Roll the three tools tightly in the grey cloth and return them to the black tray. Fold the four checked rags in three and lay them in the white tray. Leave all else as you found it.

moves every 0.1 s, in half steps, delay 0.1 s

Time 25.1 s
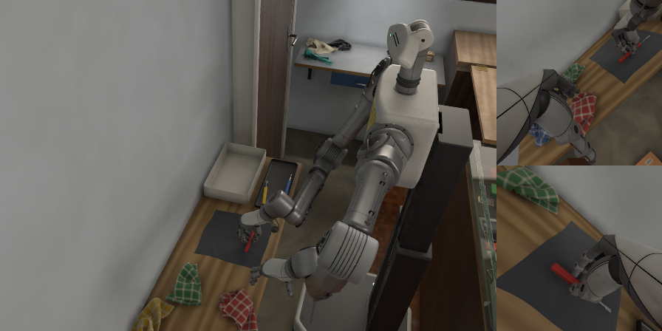C541 R507832525500600500402500519009t516535635i525561635m506560636r489558631e588777589 L526801454500600500590500455104t509510633i525388635m506387635r489387631e556680394

R501510504t501517495e486492508
R502512506t501517495e486492510
R502514506t500517495e486494508
R502512506t500517495e486494508
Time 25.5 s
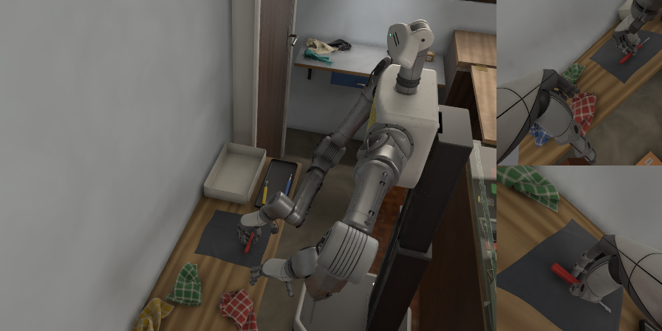C541 R507835526500600500402500519009t516535635i525561635m506560636r489558631e586776591 L526801454500600500590500455104t509510633i525388635m506387635r489387631e556680394

R501506504t500517495e489494505
Rt500517495e494494502
Rt500517495
R502500501t502518494r500499500
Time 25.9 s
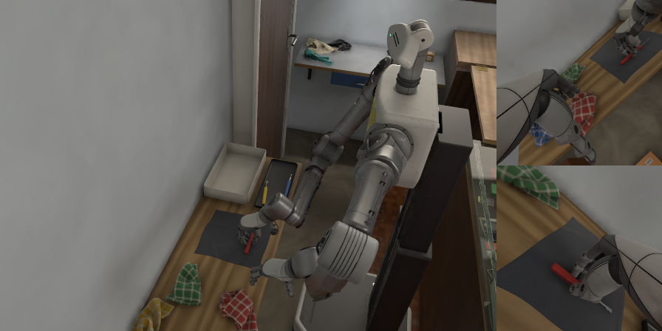C541 R507836526500600500402500519009t516535635i525561635m506560636r489558631e584775592 L526801454500600500590500455104t509510633i525388635m506387635r489387631e556680394

Rt502518494
Rt502516495i499493498m500495498
Rt501509498i499498499m500500499r500504500
Rt500501499i500504500m500506499r500509500
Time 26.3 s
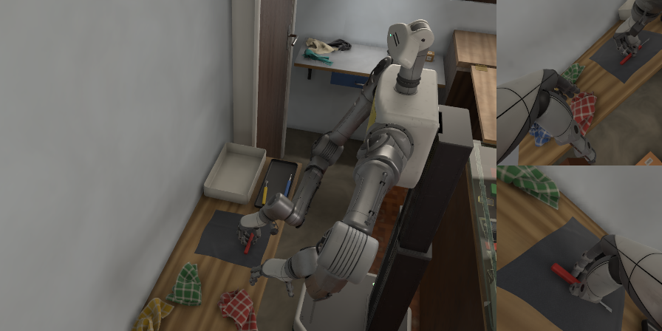C541 R507836526500600500402500519009t516536635i525562636m507561636r489559631e584775592 L526801454500600500590500455104t509510633i525388635m506387635r489387631e556680394

Rt500497500i500507500m500508500
Rt499496500i500506500m500507500r500507500
Ri500505500m500504500r500503500
hold
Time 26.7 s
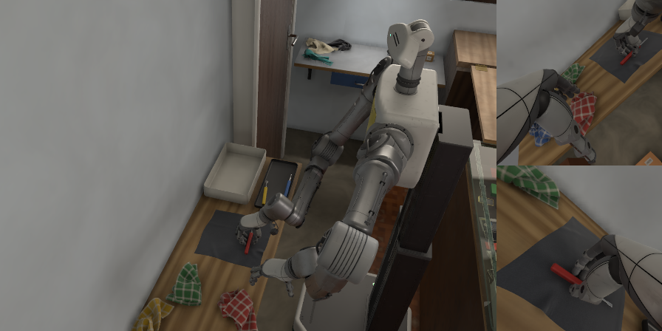C541 R507837526500600500402500519018t516533634i525568635m507568635r489569631e584775592 L526801454500600500590500455104t509510633i525388635m506387635r489387631e556680394

Rt500498500i500502500
Rm500499500
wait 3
Ri500500501
R503498503
Ri500499501
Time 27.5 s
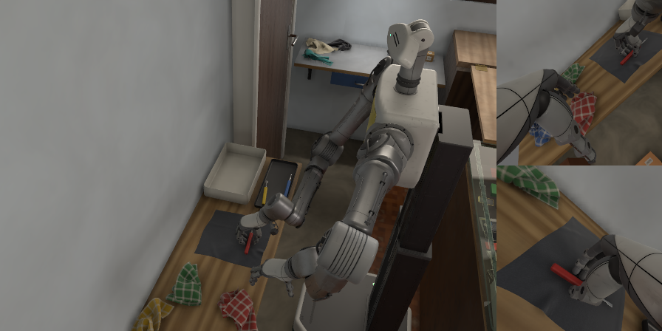C541 R507836526500600500402500519021t515532634i525570636m507568635r489569631e584775593 L526801454500600500590500455104t509510633i525388635m506387635r489387631e556680394

Rt500501500i500499500
hold
hold
R502492501e491496504
R502482501e484492510
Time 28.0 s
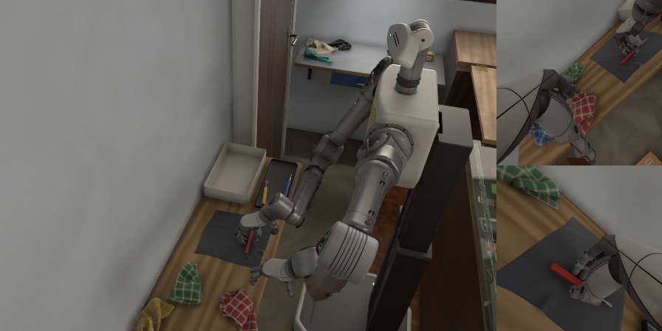C541 R507836526500600500402500519020t516533634i525569636m507568635r489569631e584775593 L526801454500600500590500455104t509510633i525388635m506387635r489387631e556680394

R501474504e481488513
R501472504e483488513
R503474505e489492511
R504474507e492496510
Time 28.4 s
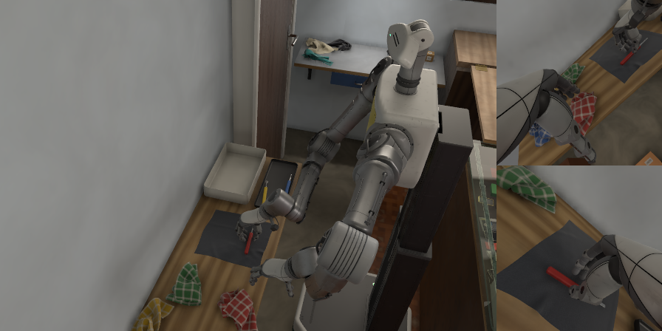C541 R507831527500600500402500519020t516533634i525569636m507568635r489569631e581774596 L526801454500600500590500455104t509510633i525388635m506387635r489387631e556680394

R507476519e499498519
R512480536
R518484559
R522484577
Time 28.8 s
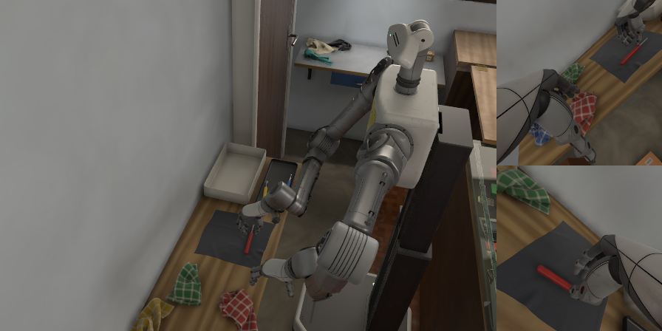C541 R508827532500600500402500519020t516533634i525569636m507568635r489569631e582774601 L526801454500600500590500455104t509510633i525388635m506387635r489387631e556680394

R525484588e525500580
R529486594e537502579
R527490588e543502569
R523494581
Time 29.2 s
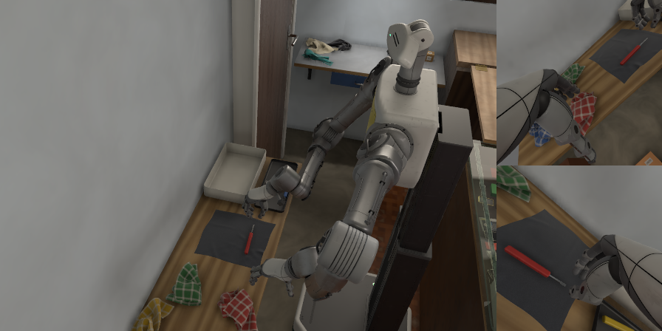C541 R514824551500600500402500519020t516533634i525569636m507568635r489569631e589775618 L526801455500600500590500455104t509510633i525388635m506387635r489387631e556680394

R521498573
R520504567500498500500
R519510563e527486555
R519516563500498500500
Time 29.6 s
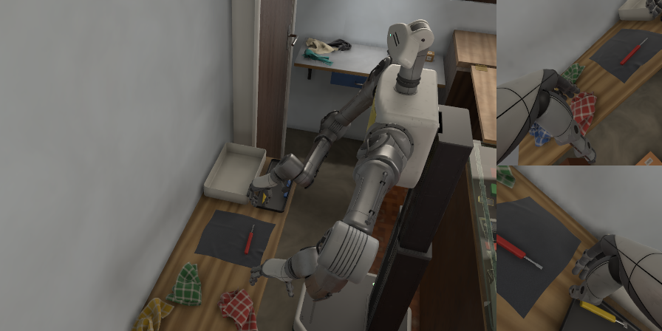C541 R518824567500600500402500518020t516533634i525569636m507568635r489569631e598774631 L526801454500600500590500456104t509510633i525388635m506387635r489387631e556680393

R519518563500496500500
R518518559500496500500
R518518551500496500500
R516516543500496500500e519486534
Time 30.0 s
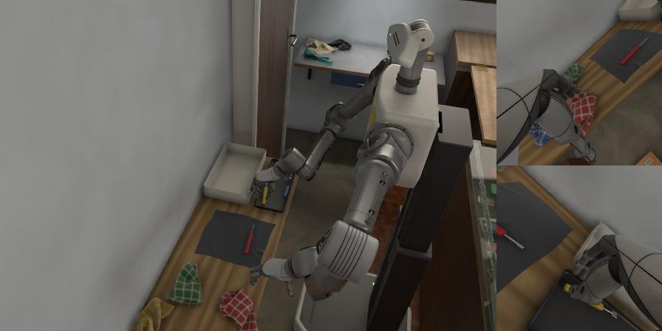C541 R522828580500600500401500515020t516533634i525569636m507568635r489569631e605771642 L526801454500600500590500455104t509510633i525388635m506387635r489387631e556680393

R511512534e511486526
R507510525500498500500
R506506513
hold
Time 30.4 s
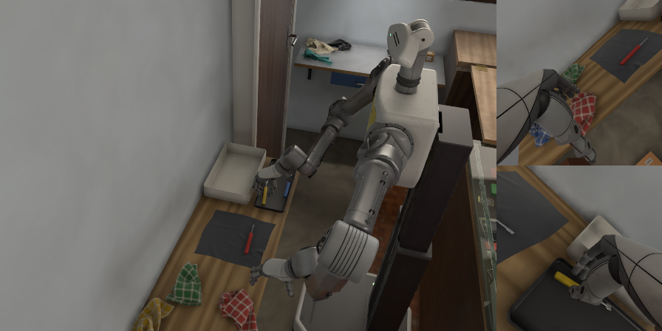C541 R524831586500600500401500513020t516533634i525569636m507568635r489569631e609768648 L526801454500600500590500456104t509510633i525388635m506387635r489387631e556680393

hold
hold
R502502501
R502506501
R502510501
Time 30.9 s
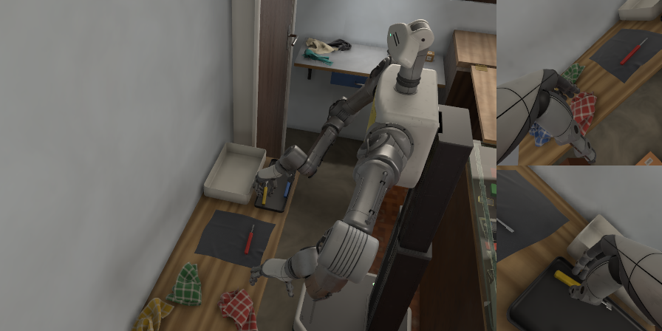C541 R524832586500600500401500513020t516533634i525569636m507568635r489569631e609768648 L526801454500600500590500455104t509510633i525388635m506387635r489387631e556680393

R504512501
R504512501
R504512501
R504510501
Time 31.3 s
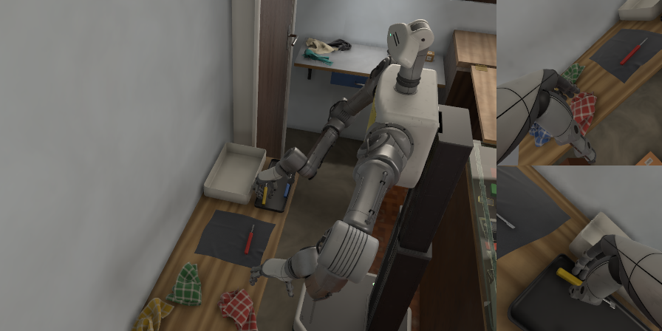C541 R524834586500600500401500513020t516533634i525569636m507568635r489569631e610769647 L526801454500600500590500455104t509510633i525388635m506387635r489387631e556680394

R502506501
R502504501m500501500
L502498501
Rm500502501
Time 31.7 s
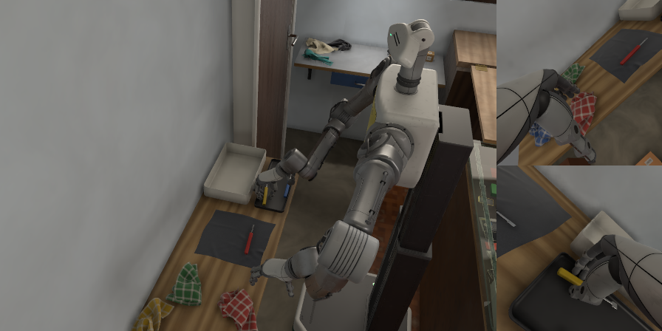C541 R524835586500600500401500513019t516533634i525569636m507567635r489569631e610769646 L527801454500600500590500456104t509510633i525388635m506387635r489387631e556680394

R502502501500500500500
Rm500502501
Rt500502500i500497500m500500501r500498500
Rt501505500i500494500m500496501r500495500
Ri500493499m500496500r500495500
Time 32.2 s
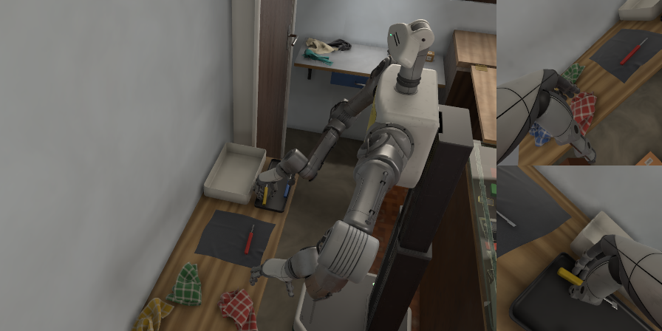C541 R524835586499600500401499513019t516533634i525568636m506568635r489569631e610769646 L527801454500600500590500455104t509510633i525388635m506387635r489387631e556680394

Rt501505500i500493500m500494500r500495500
Rt500499500i500499500m500494500r500495500
Rt500504499i499498499m500500499r500499500
Rt501511497i499495498m500500499r500499499
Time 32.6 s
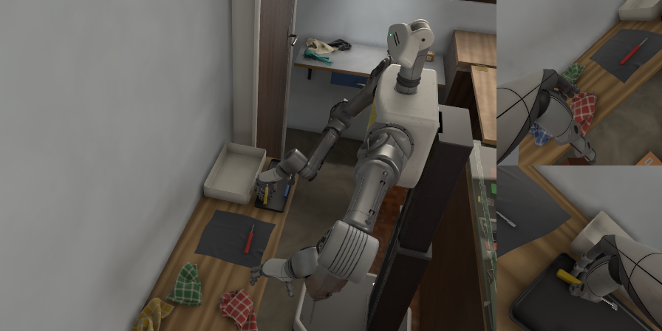C541 R524835586500600500401500513011t516535635i525562636m507563636r489563632e610769646 L526801454500600500590500455104t509510633i525388635m506387635r489387631e556680393

Rt502516495i499493497m500499498r500498499
Rt502516495i499492497m500497499r500498499
Rt501515495i499491497m500496498
Rt501515496
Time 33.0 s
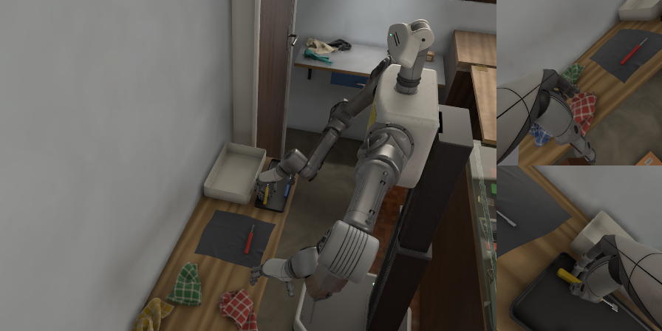C541 R525836586500600500401500513009t516537634i525563635m507563635r489563631e610769646 L527801454500600500590500455104t509510633i525388635m506387635r489387631e556680393

Rt501515496r500499500
Rt501515495
Rt501515495
R502494501t501515495r500498499
R502488501t501515495
R502482501t501514495
R502478499t501514495
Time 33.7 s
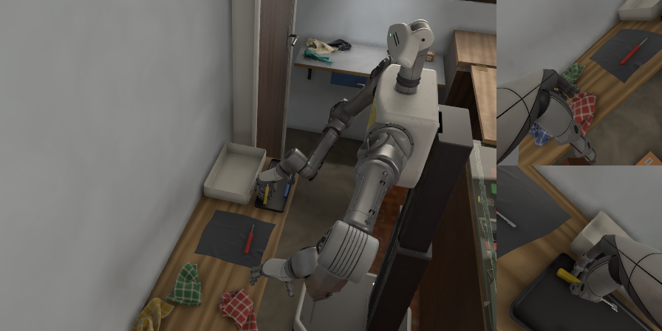C541 R525835586500600500401500513009t516537634i525563636m507563635r489563631e610769647 L526801454500600500590500455104t509510633i525388635m506387635r489387631e556680393

R502476499t501514495
R502476499t501515496
R501478498t501515496e491494506
R501482496t501515496e488494503
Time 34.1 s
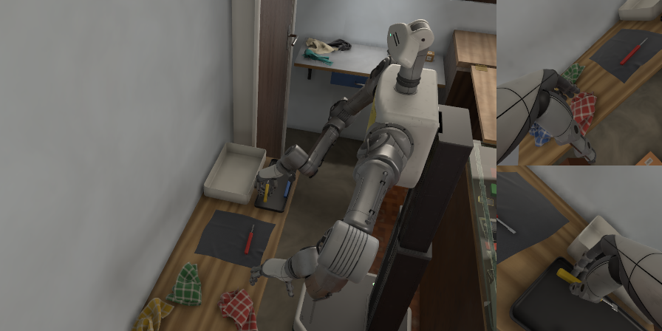C541 R525829586500600500401500513009t516537634i525562636m507563635r489563631e609768648 L527801454500600500590500455104t509510633i525388635m506387635r489387631e556680393

R496484485t501515495e485500491
R490486470t501515495m500496499e478508479
R482486449t501515495e465514462
R476486432t501514495e455518448
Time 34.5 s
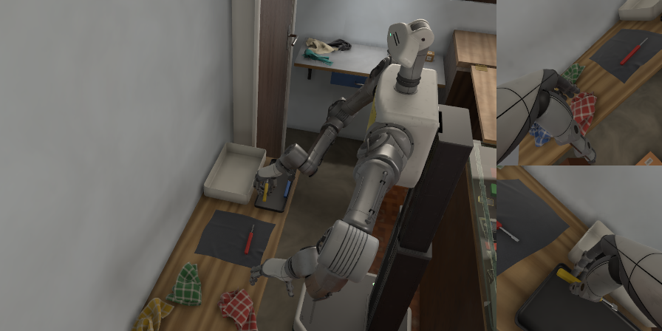C541 R523827582500600500401500513009t516537634i525563636m507563635r488563631e607769646 L527801454500600500590500456104t509510633i525388635m506387635r489387631e556680393

R472488418t501514495e450518435
R469490413t501515495e448516427
R469492415t501515495e450512426
R471494423t501515495e455508431
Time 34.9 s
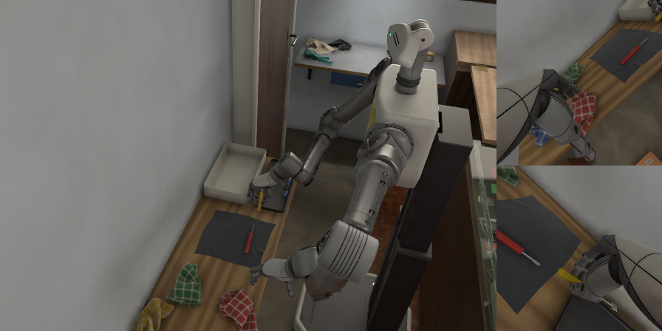C541 R517824565500600500401500513009t516537634i525562636m507563635r488563631e596772633 L526801454500600500590500456104t509510633i525388635m506387635r489387631e556680393

R473498430t501514495e460504434
R472502433t501514495e462502435
R472508433t501514495e466500433
R470512433499502502500t501515496e467498430
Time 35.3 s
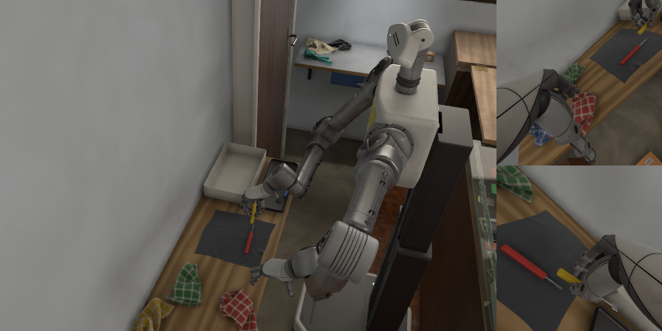C541 R510825549500600500401500513009t516537634i525562636m507563635r488563631e587774618 L526801454500600500590500455104t509510633i525388635m506387635r489387631e556680393

R471516435t501515496e469494430
R473516437t501515496e471492431
R475516445t501515495
R480516454500502500500t501515495
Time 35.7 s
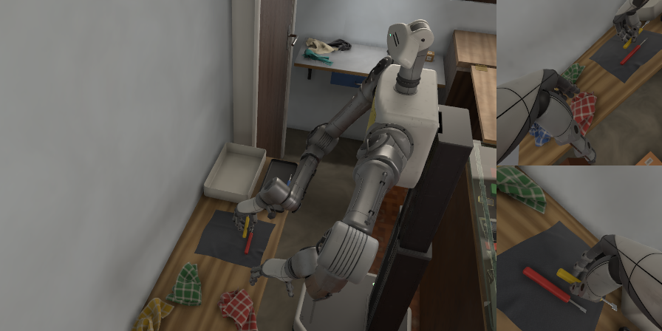C541 R502828534500600500401500514009t516537635i525562636m507563635r488563631e580772603 L526801454500600500590500456104t509510633i525388635m506387635r489387631e556680393

R484512465t501515495e479488458
R489508476t501514495m499496498e479486477
R496504491t501514495e487492489
Rt501514495e495496497
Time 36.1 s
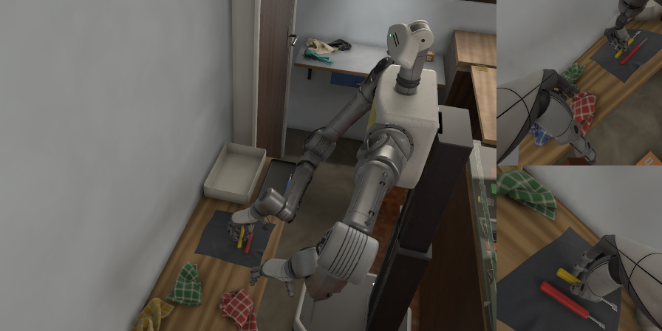C541 R498832526500600501401500515009t516537634i525562636m507563635r488563631e576770594 L526801454500600500590500455104t509510633i525388635m506387635r489387631e556680393

Rt501515496
R502498501499500502500t501515496
Rt501515496m500497499
Rt501515495
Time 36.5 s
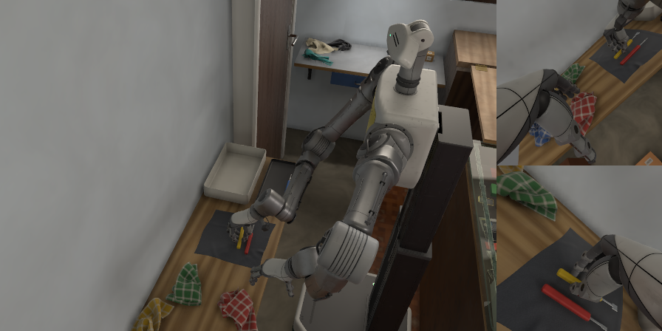C541 R498832525500600500401500515009t516537635i525562636m506563635r488563631e575770594 L527801454500600500590500456104t509510633i525388635m506387635r489387631e557680393

Rt501515495
R502504501500502500500t501515495i498490496
R502508501499506498500t501514495m500496498e489492490
R504512499499508498500t501514495e487488489
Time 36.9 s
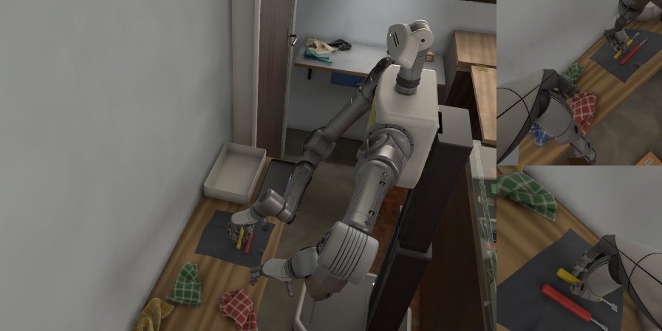C541 R498832525499600500401499515009t516537635i525562636m506563635r488563631e576770593 L526801454500600500590500455104t509510633i525388635m506387635r489387631e557680393

R502514499500510500500t501515495e488490487
R502514501500508500500t501515495i499491497e489492489
R502510501500506500500t501515495e489492490
Rt501515495e492494492
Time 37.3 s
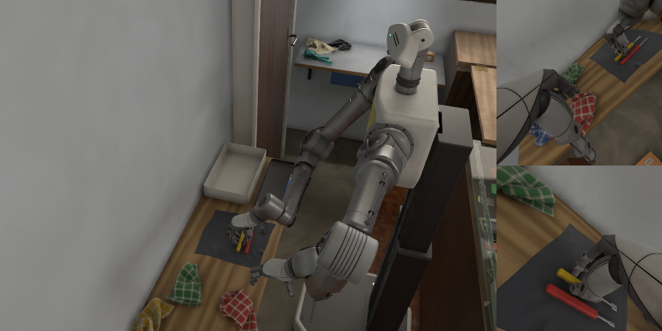C541 R498836525500600500402500522009t516537634i525562635m507563635r488563631e573768592 L526801454500600500590500455104t509510633i525388635m506387635r489387631e556680393

Rt501515495
Rt501515495
Rt501515495
Rt501515495
Rt501511497i499494498m500498499r500500499
Rt500503499i499501499m500502500r500503500
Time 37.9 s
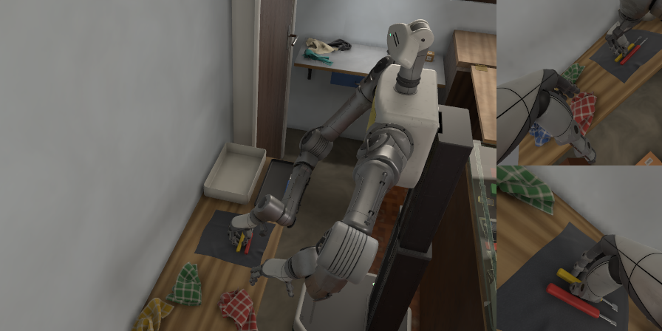C541 R498836525500600500403500523009t516537634i525562636m507563635r488563631e573768591 L526801454500600500590500455104t509510633i525388635m506387635r489387631e556680394

Rt499497500i500505500m500504500r500505500
Rt499496500i500505500m500504500
Rt499496500m500503500
Rt500498500i500501500m500501500
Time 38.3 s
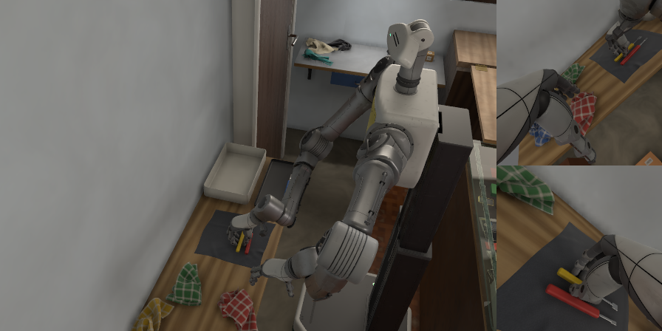C541 R498836525500600500403500523017t516534634i525567636m507567635r488568631e573768591 L526801454500600500590500455104t509510633i525388635m506387635r489387631e556680394

hold
hold
hold
R501490502
R501480502e483490507
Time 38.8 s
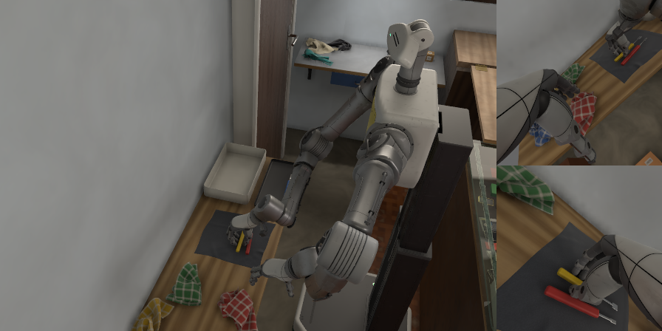C541 R498836525500600500403500523018t516533634i525568636m507568635r488568631e573768591 L526801454500600500590500455104t509510633i525388635m506387635r489387631e556680394

R502476501e478484510
R502480501e481484507
R502488501e488490501
hold
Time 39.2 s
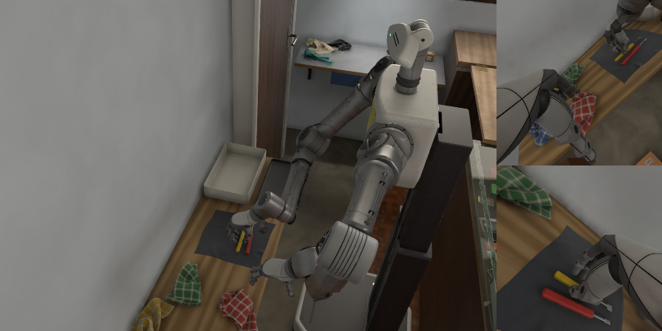C541 R498832525500600500403500523018t516533634i525568636m507568635r488568631e570765594 L526801454500600500590500455104t509510633i525388635m506387635r489387631e556680394

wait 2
R504496501500502500500t499497500i500503500m500504500r500504500
R506496500t499493500i500507500m500507500r500507500e489492499
R508496500500502500500t498491500i500510500m500510500r500510500e484488502
R507496502500504500500t498490500i500511500m500510500r500511500e486488502
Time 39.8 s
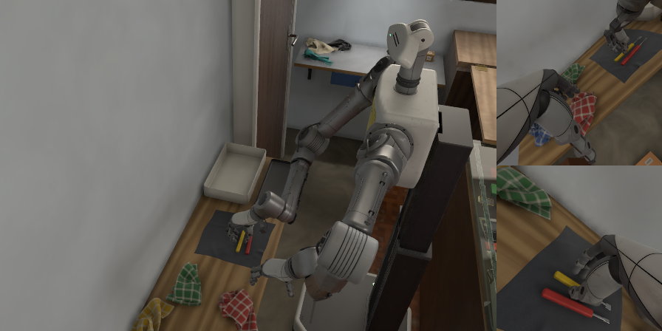C541 R498832525500600500403500524025t515530634i525571635m507572635r488572631e568764594 L527801454500600500590500455104t509510633i525388635m506387635r489387631e556680393

R507494504t498489500i500511500m500510500r500511500
R509496502500502500500t498490500i500509500m500509500r500509500
R511496501500502500500
R511496501
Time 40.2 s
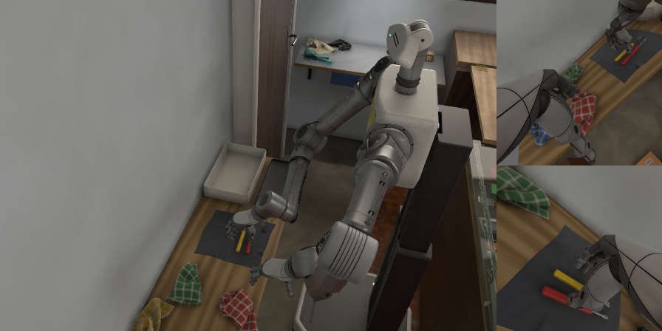C541 R500831525500600500403500526052t513517634i525585636m507585635r488586631e567763595 L526801454500600500590500455104t509510633i525388635m506387635r489387631e556680393

R509498502
R509500502
R509500502
R509500502
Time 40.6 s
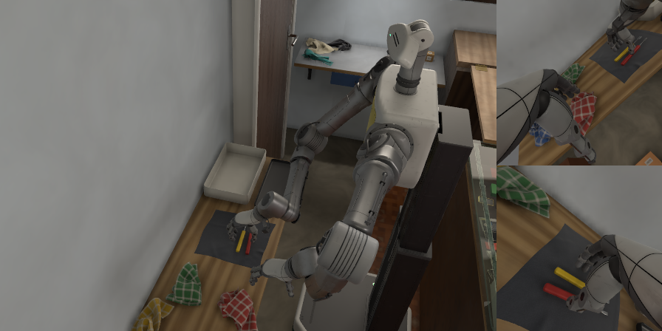C541 R501831525500600500404500527057t513514634i525587636m507587635r488588631e568764596 L527801454500600500590500455104t509510633i525388635m506387635r489387631e556680393

R506500500
R504502501
R504504501
R504508501
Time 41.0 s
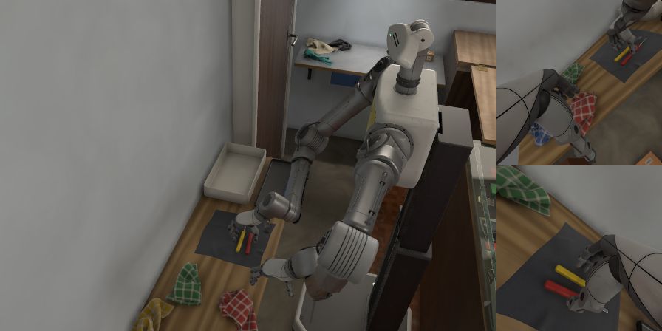C541 R502832525500600500404500527057t513514634i525587636m507587635r488588631e568764596 L527801454500600500590500455104t509510633i525388635m506387635r489387631e556680393

R502510501
R502512501
R502510501
R502508501
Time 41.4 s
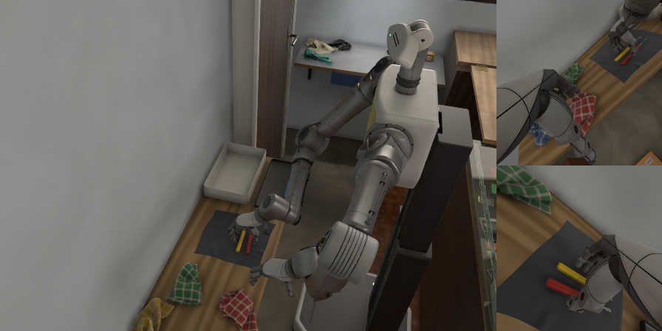C541 R502834525500600500404500527057t513514634i525587636m507587635r488588631e569765595 L526801454500600500590500455104t509510633i525388635m506387635r489387631e556680393

R502504501
hold
hold
Rt501505500i500496500m500497500r500497500
Rt501509500i500493500m500493500r500493500
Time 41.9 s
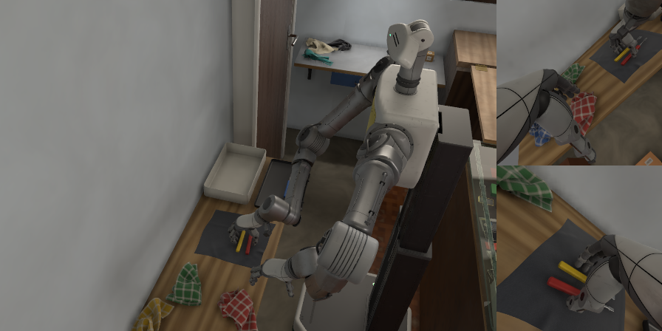C541 R502836525500600500404500527057t513514634i525587636m507587635r488588631e569765595 L526801454500600500590500455104t509510633i525388635m506387635r489387631e556680393

R504498501t502511500i500490500m500490500r500490500
Rt502511500i500490500m500489500r500489500
R502498501t502510500i500489500m500489500r500489500
Rt501504500i500494500m500495500r500496500
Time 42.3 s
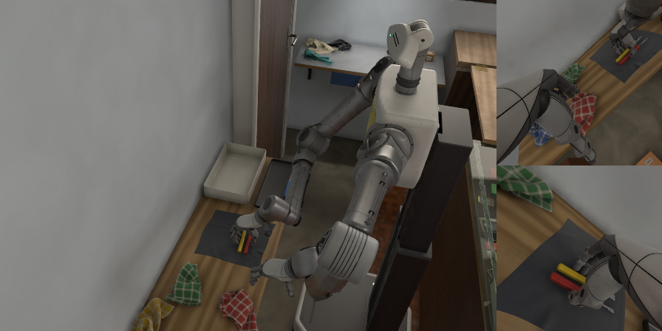C541 R503836525500600500404500527032t515527634i525575636m507575635r488576631e570766595 L526801454500600500590500455104t509510633i525388635m506387635r489387631e556680393

Rt501504500i500496500m500496500r500496500
Rt500504498i499498499m500500499r500495500
Rt500506498i499498499m500499499
Rt501507498i500496499m500498499r500499500
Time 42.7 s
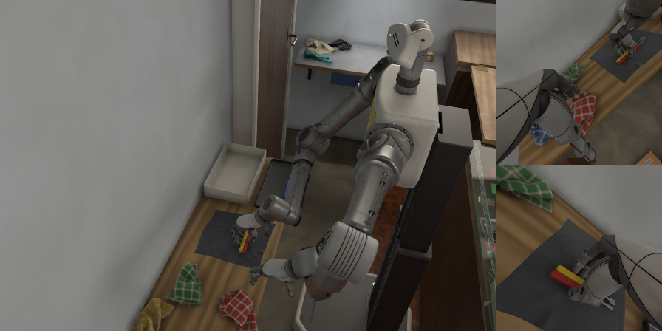C541 R503836525500600500404500527025t515529635i525571636m507571635r488570631e570766595 L526801454500600500590500455104t509510633i525388635m506387635r489387631e556680393

Rt500507499m500497500r500499500
R504498501t500506499
Rt500506499i499496499
R504498501t500506499
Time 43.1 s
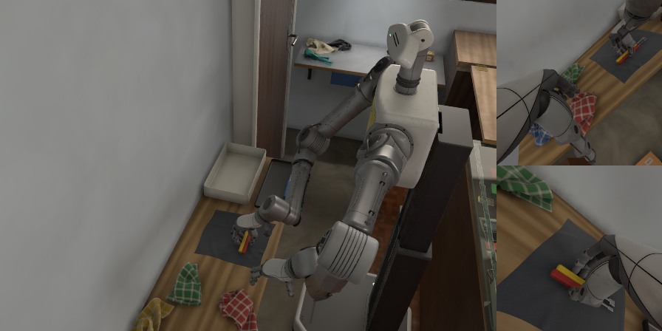C541 R503836525500600500404500527024t515530634i525570635m507571635r488569632e570766595 L526801454500600500590500455104t509510633i525388635m506387635r489387631e556680393

R506498500t500506499
Rm500499499
R504498501
R506498500t500507499
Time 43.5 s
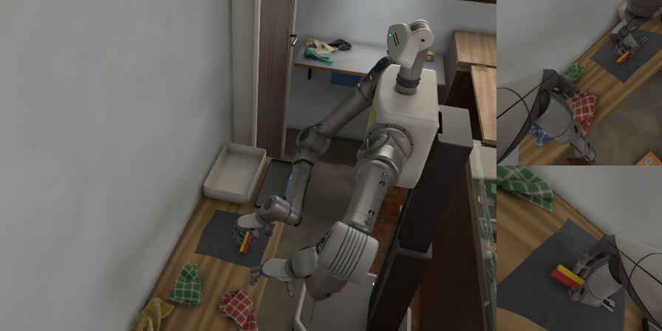C541 R503836525500600500404500527025t515530634i525570635m507571635r488569632e570766595 L526801454500600500590500455104t509510633i525388635m506387635r489387631e556680393

Rt500507499
R504498501t500506499
Rt500506499
R504498501t500506499
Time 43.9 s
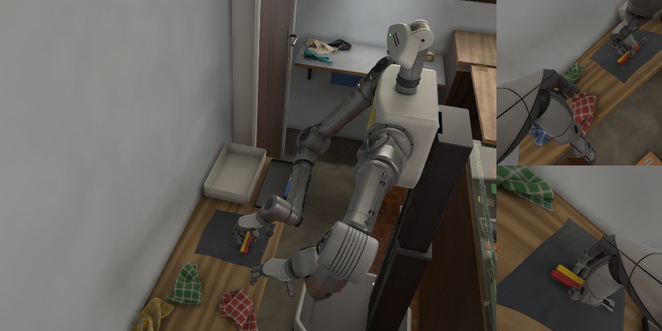C541 R504836525500600500404500527025t515530635i525570635m507571635r488569632e570766595 L526801454500600500590500455104t509510633i525388635m506387635r489387631e556680393

Rt500506498
Rt500507498m500498500
Rt500507498r500498499
Rt500507499
